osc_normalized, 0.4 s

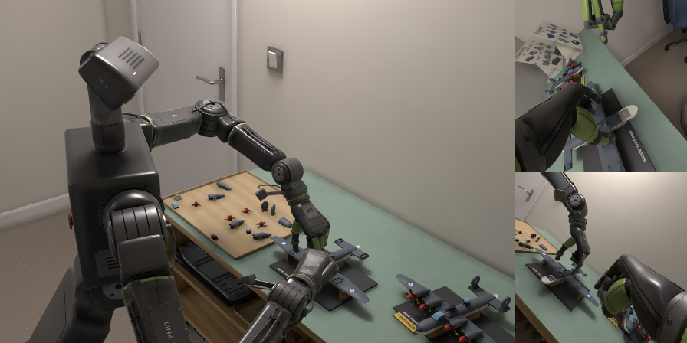R 440 -136 158, 45 47 -76, 55 53 65, 0, tips 21 44 80, 18 47 124, 6 44 74, -10 40 66, -22 38 59. L 486 28 98, -1 -1 -100, -35 94 -1, 45, tips 15 -4 125, 15 -85 125, 7 -43 74, -10 -40 66, -21 -40 59. Base. Camera -28 -1123 969, 28 85 -45, 95 -31 1

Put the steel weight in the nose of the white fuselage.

[0.001, -0.002, -0.001, 0.000, 0.000, 0.000, 1.00, 0.000, 0.000, 0.000, 0.000, 0.000, 0.000, 0.000, 0.000, 0.000, 0.000, 0.000, 0.000, 0.000, 0.000, 0.000, -0.135, 0.309, 0.012, 0.003, 0.000, 0.050, 0.55, 0.000, -0.092, 0.002, 0.000, 0.093, 0.000, 0.000, 0.000, 0.000, 0.000, 0.000, 0.000, 0.000, 0.000, 0.000, 0.000, 0.000, 0.000]
